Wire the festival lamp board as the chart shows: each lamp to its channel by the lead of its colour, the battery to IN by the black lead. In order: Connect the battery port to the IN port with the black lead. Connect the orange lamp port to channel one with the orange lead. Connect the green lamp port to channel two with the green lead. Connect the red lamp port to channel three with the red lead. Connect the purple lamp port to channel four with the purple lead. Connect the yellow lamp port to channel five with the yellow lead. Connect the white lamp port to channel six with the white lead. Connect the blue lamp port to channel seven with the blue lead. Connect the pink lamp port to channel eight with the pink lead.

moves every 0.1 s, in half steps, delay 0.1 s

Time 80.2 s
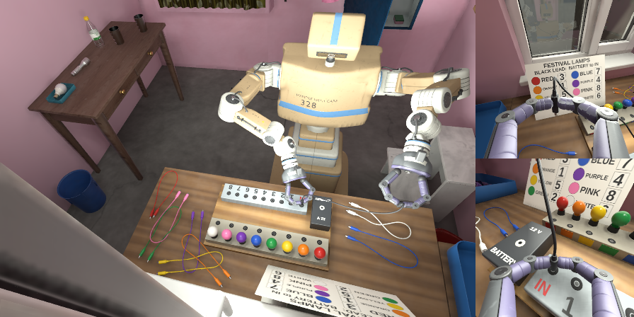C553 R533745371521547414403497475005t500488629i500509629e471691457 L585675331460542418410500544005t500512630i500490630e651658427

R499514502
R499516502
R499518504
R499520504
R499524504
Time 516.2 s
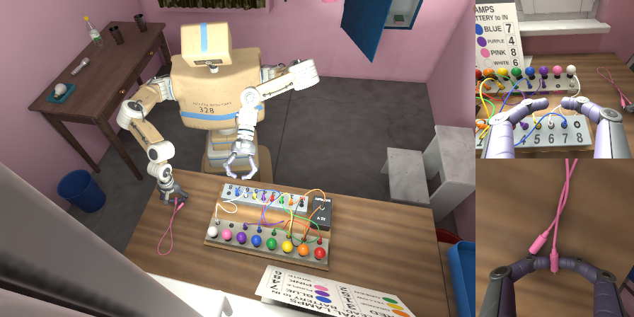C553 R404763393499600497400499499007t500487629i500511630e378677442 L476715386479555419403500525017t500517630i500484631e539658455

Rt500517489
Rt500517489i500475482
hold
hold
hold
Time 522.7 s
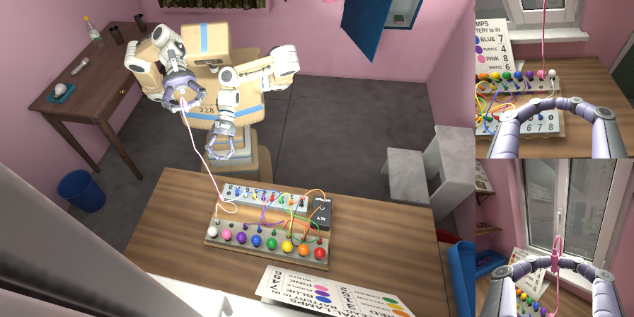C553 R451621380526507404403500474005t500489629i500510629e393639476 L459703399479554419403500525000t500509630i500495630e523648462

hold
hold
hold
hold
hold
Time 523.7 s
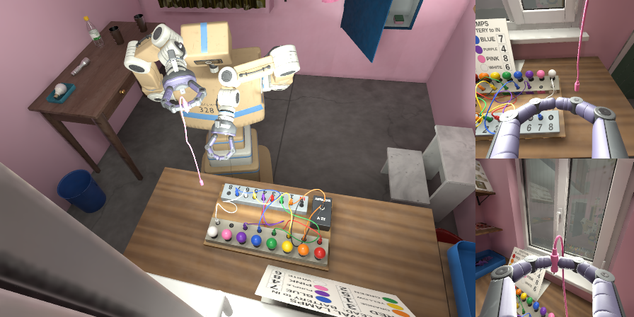C553 R451621380526507404403500474005t500489629i500510629e393639476 L459703399479554419403500525000t500509630i500495630e523648462

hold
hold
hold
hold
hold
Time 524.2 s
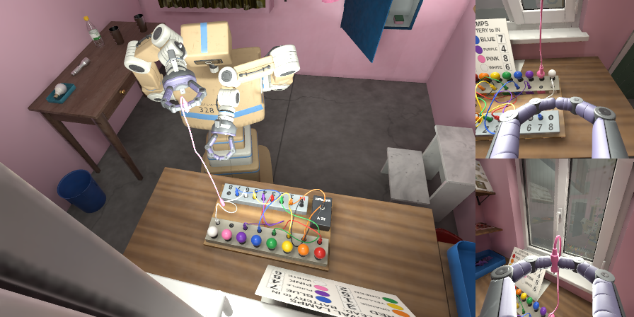C553 R451621380526507404404500474005t500489629i500510629e393639476 L459703399479554419403500525000t500509630i500495630e523648462

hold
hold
Rt500517488i500475483
hold
hold
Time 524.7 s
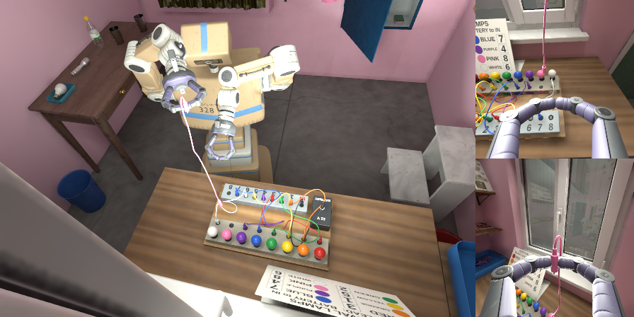C553 R451621380526507404404500474005t500489629i500510629e393639476 L459703399479554419403500525000t500509630i500495630e523648462

hold
hold
hold
hold
hold
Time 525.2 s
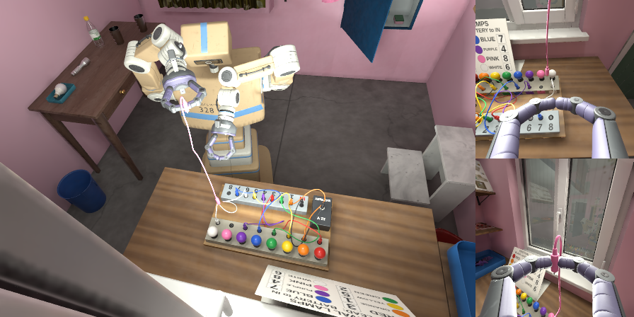C553 R451621380526507404403500474005t500489629i500511629e393639476 L459703399479554419403500525000t500509630i500495630e523648462

Lt500498499
hold
hold
hold
hold
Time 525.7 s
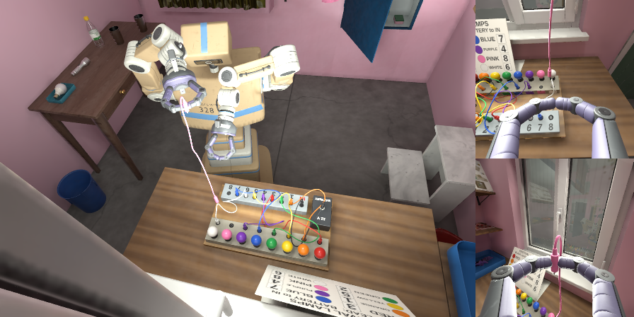C553 R451621380526507404403500474005t500489629i500511629e393639476 L459703399479554419403500525000t500508630i500495630e523648462

hold
hold
Lt500499499
hold
hold
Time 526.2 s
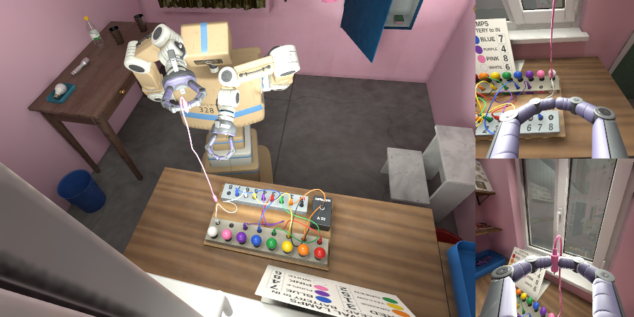C553 R451621380526507404403500474005t500489629i500511629e393639476 L459703399479554419403500525000t500508629i500495630e523648462

hold
hold
hold
hold
hold
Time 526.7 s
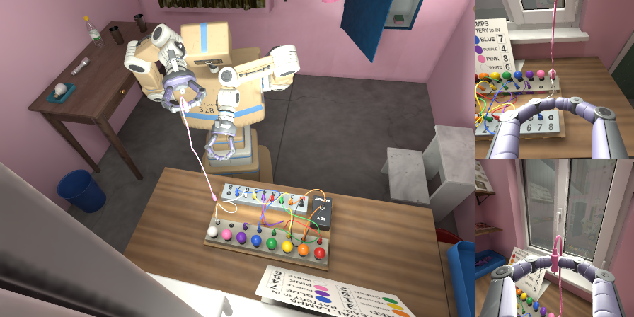C553 R451621380526507404404500474005t500489629i500511629e393639476 L459703399479554419403500525000t500509629i500495630e523648462

hold
hold
hold
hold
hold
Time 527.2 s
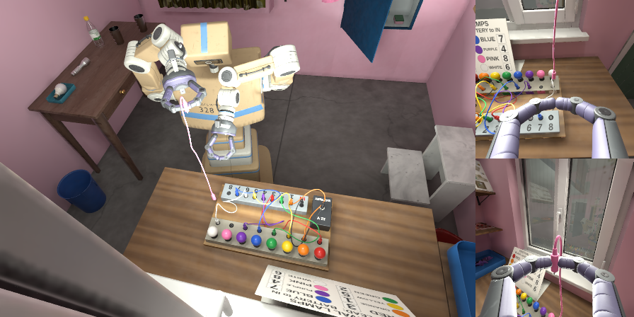C553 R451621380526507404403500474005t500489629i500511629e393639476 L459703399479554419403500525000t500509629i500495630e523648462

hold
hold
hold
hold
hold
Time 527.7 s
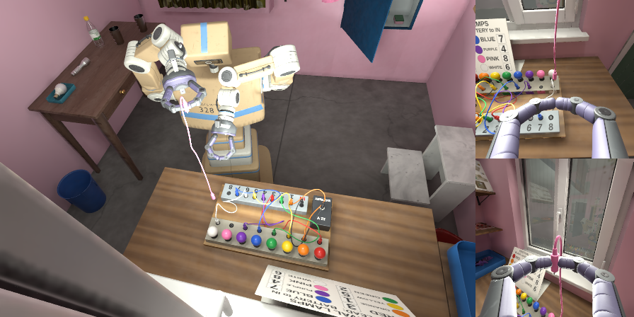C553 R451621380526507404403500474005t500489629i500511629e393639476 L459703399479554419403500525000t500509629i500495630e523648462

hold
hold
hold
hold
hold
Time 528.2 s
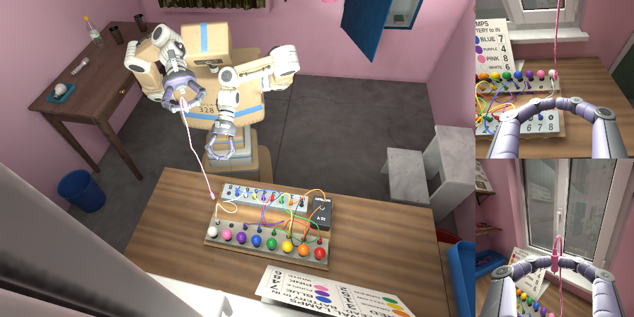C553 R451621380526507404403500474005t500489629i500511629e393639476 L459703399479554419403500525000t500509629i500495630e523648462

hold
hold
Li500503498
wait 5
Li500502499
hold
L499498502
L496504491t500502500i500498500
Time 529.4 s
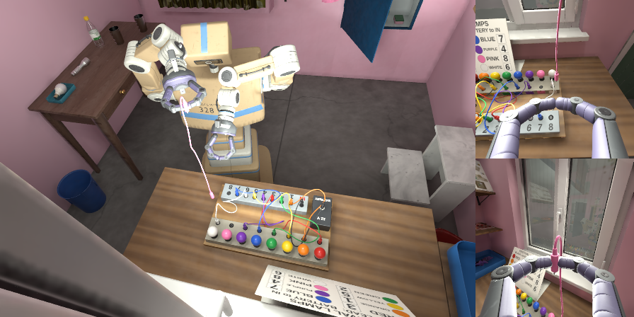C553 R451621380526507404403500474005t500489629i500511629e393639476 L459703399479554419403500525000t500509629i500495630e523648462

L490514475t500509502i500489501
L480528449t500514501i500483500
L476540427500500500500t500513501i500484500
L472546418t500507500i500490500
L474546419500500500500t500502499
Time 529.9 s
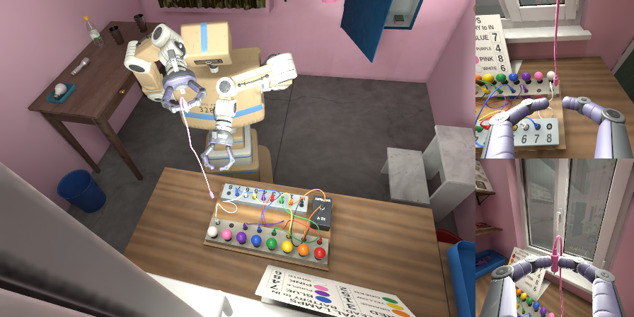C553 R451621380526507404403500474005t500489629i500511629e393639476 L456709389479555419403500525023t500521631i500482630e520653457

L480536435
L487526455i500501500
L493516473t500499500i500501500
L496508484
hold
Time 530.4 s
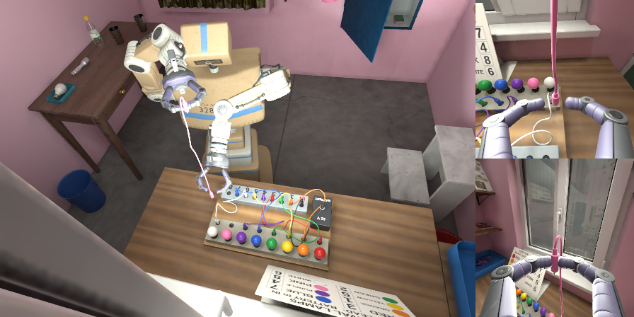C553 R451621380526507404403500474005t500489629i500511629e393639476 L451718374479555419403500525028t500523630i500478630e513663450

L500500500
hold
hold
hold
L496500499t500496500i500505500
L495504497
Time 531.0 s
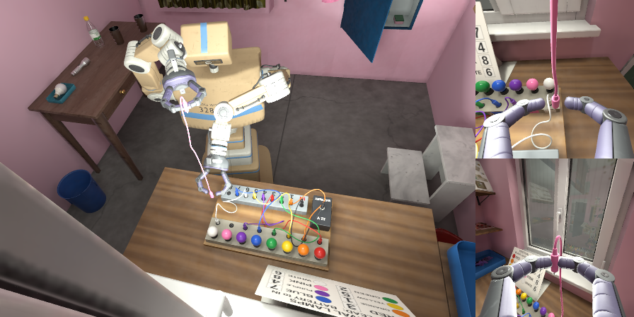C553 R451621380526507404403500474005t500489629i500511629e393639476 L450719373479555419403500525027t500522630i500478630e513664449

Lt500496500i500505500
L498500501t500497500i500505500
L499498502t500497500i500505500
Lt500497500i500505500
Lt500497500i500505500
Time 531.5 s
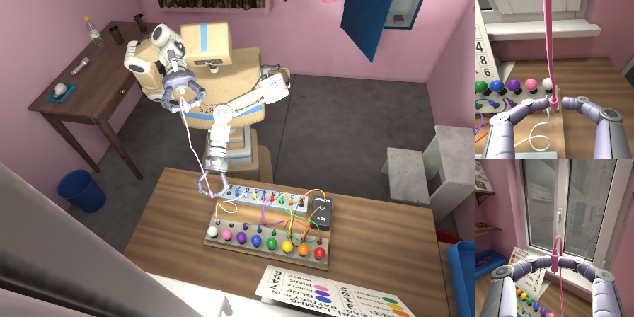C553 R451621380526507404403500474005t500489629i500511629e393639476 L450720372479555419403500525014t500516630i500486630e512665449

Lt500496500i500505500
Lt500496500i500505500
Lt500495496i500510494
Lt500488491i500520485
Lt500483486i500527476
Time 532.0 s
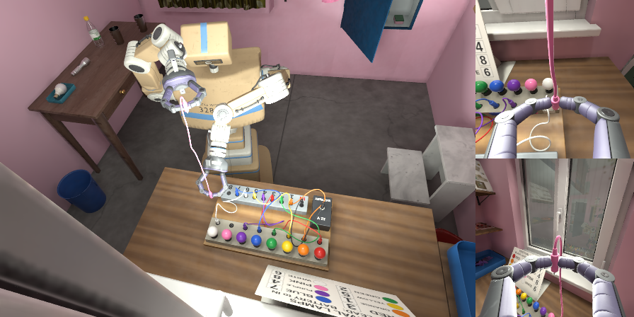C553 R451621380526507404403500474005t500489629i500511629e393639476 L450720372479555419403500525008t500514631i500489631e512665449

Lt500484488i500525479
Lt500483489i500527479
hold
hold
hold
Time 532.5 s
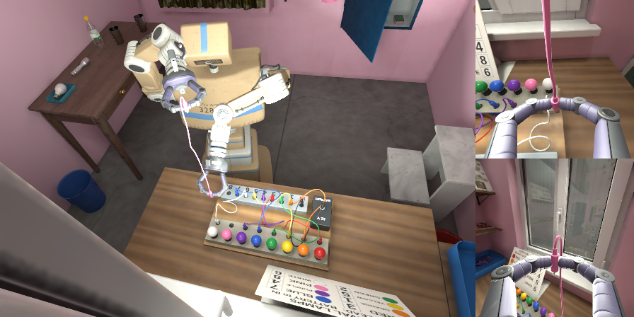C553 R451621380526507404403500474005t500489629i500511629e393639476 L450720372479555419403500525005t500512629i500490630e512665449

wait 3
R497512495504498501500 L510496492
R494530484508498502500 L522498479501498498500
R488560466514498504500 L540510459499494498500
R483582454519498505500 L552522446496492499500
R481596447523496506500 L556540438494492500500
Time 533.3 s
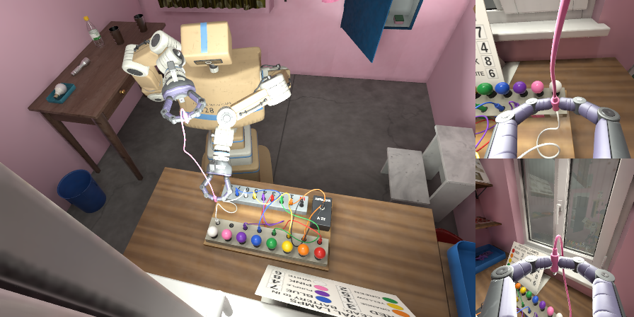C553 R449632373527516405404501472005t500489629i500511629e390642470 L457722364482554418402501522005t500512629i500490630e515668447

R484592450523496506500 L550552445493494502500e519544476
R487570463517498505500 L537558462493496504500e514542479
R491540481510498503500 L522550479
R495516495 L510536494
R498504501502500501500 L504520499
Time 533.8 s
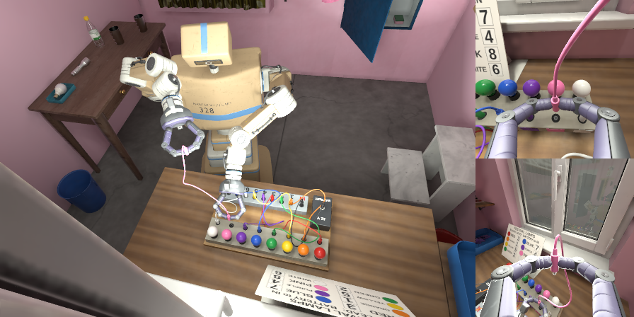C553 R446648365529529409405501470005t500489629i500511629e388646464 L465735354484551415402500519005t500512629i500491630e518676443

Lt500482488i500527479
L499500502
hold
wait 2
L499500502
L499504502
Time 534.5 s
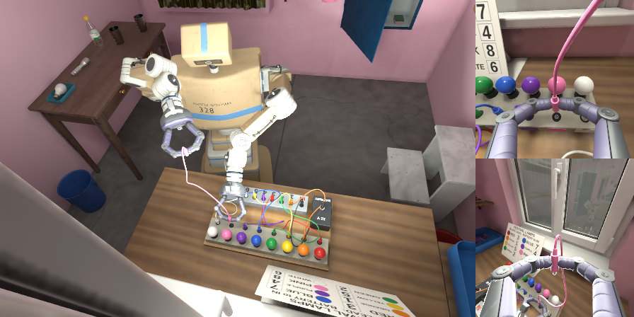C553 R446649365528530409404501471005t500489629i500511629e389646464 L465736354484551415402500519005t500512629i500490630e518677442

L501508502
L501508504
L501508504
L499508502
L499508502
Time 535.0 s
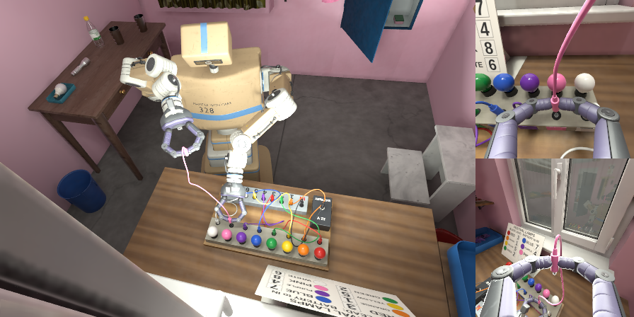C553 R446648365528530409404501471005t500489629i500511629e389646464 L465739354484551415402500519005t500512629i500490630e518679442

L499508502
L499508504
L499508504
L499510504
L499510502
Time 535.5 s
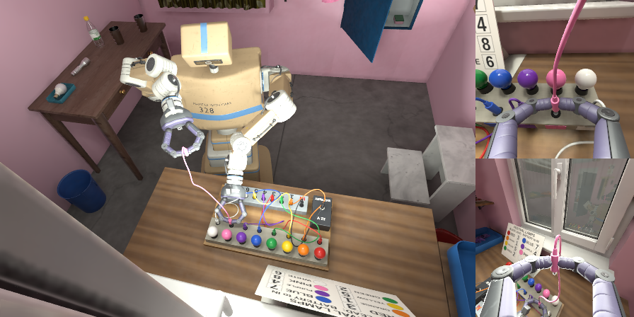C553 R446648365528530409404501471005t500489629i500511629e389646464 L465742354484551415402500519005t500512629i500490630e518680441

L501508502
L501508502
L501508502
L499508502
L499510504
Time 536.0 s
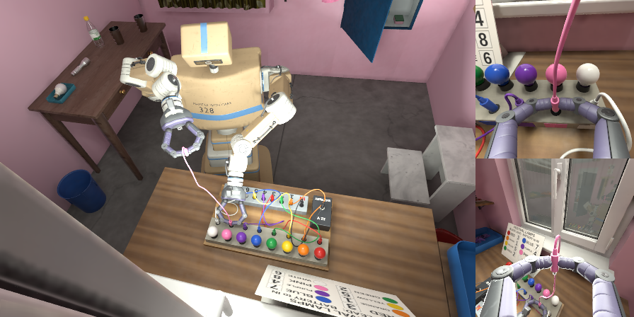C553 R446648365528530409404501471005t500489629i500511629e389646464 L465744354484551415402500519005t500512629i500490630e518682441

L499512504
L499516504
L499518504
R499498502 L501520504
L501524504
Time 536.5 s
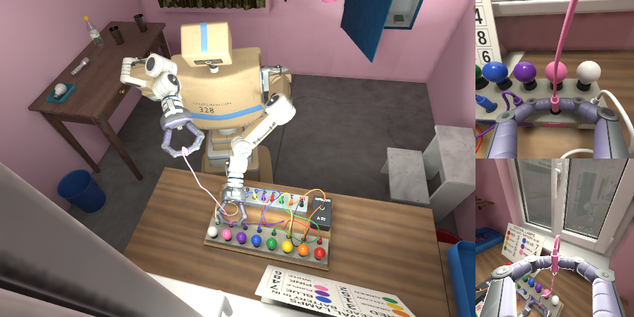C553 R446648365528529409404501471005t500489629i500511629e389646464 L465746354484550415402500519005t500512628i500490630e517684440

L499522504
L501524504
L499496502500500500500
hold
L499498502500500500500
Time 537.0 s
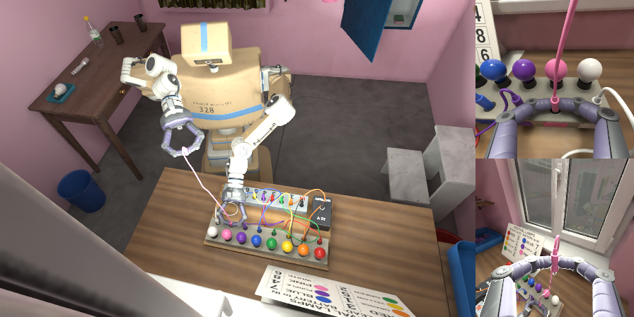C553 R446649365529530409404501471005t500489629i500511629e389647464 L465747354484550415402500519005t500512628i500490630e517684440

hold
hold
hold
L499502504
L499506504
hold
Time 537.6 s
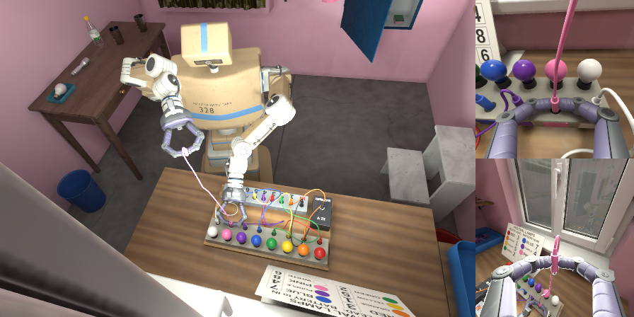C553 R446648365528530409404501471005t500489629i500511629e389646464 L465747354484550415402500519005t500512628i500490630e517684440

hold
hold
L499498502500500500500
hold
hold
hold
L499496502
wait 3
Lt500488492i500521486
Lt500496498i500507497
Lt500501500i500499500
Lt500503500i500497500
Lt500505501i500495500
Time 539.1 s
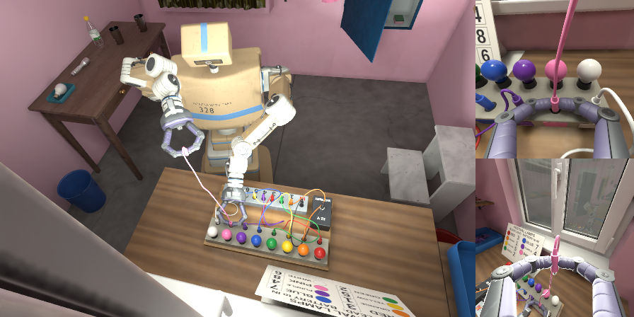C553 R446648365528530409404501471005t500489629i500511629e389646464 L465747354484550415402500519008t500513629i500488630e518683440

Lt500507501i500493500
Li500493500
Lt500505501i500497500
Lt500504501
hold
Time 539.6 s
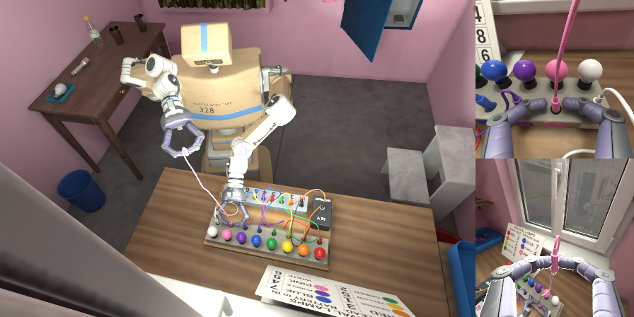C553 R446648365528530409404501471005t500489629i500511629e389646464 L465747354484550415402500519021t500519629i500482630e518683440

L499498504t500504501
L499500504t500503502
L498498506
L498482508
L497458510
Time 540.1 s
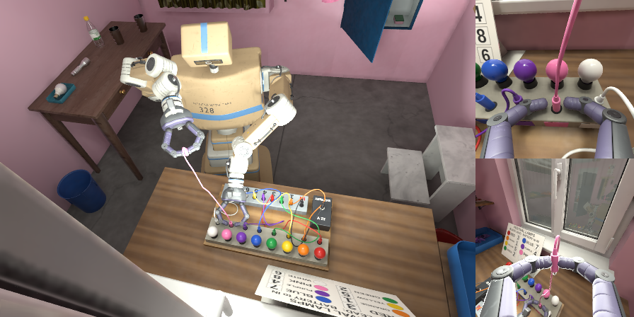C553 R446648365528530409404501471005t500489629i500511629e389646464 L465747354484550415402500519022t500521630i500482630e518683440

L499434510
L501420511t500498500
L503416513
L503416519t500497499
L505424535
